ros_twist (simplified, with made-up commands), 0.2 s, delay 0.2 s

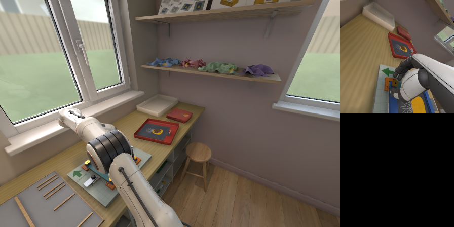R 744 -56 866, -1 -1 -100, -12 -99 1, 37, tips 21 37 177, 34 95 178, 9 96 178, -14 57 94, -30 56 84. Base. Camera 10 95 1452, 64 -59 -49, -68 -73 0

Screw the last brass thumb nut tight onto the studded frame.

twist: {linear: {x: 0.002, y: 0.002, z: -0.003}, angular: {x: 0.00, y: 0.00, z: 1.56}}
gripper: {position: 0.037}
thumb: {thumb_x: 0.000, thumb_y: 0.000, thumb_z: 0.000}
index: {index_x: 0.000, index_y: 0.000, index_z: 0.000}
middle: {middle_x: 0.000, middle_y: 0.000, middle_z: 0.000}
ring: {ring_x: 0.000, ring_y: 0.000, ring_z: 0.000}
little: {little_x: 0.000, little_y: 0.000, little_z: 0.000}
cmd_vel: {linear: {x: 0.000, y: 0.000}, angular: {z: 0.00}}
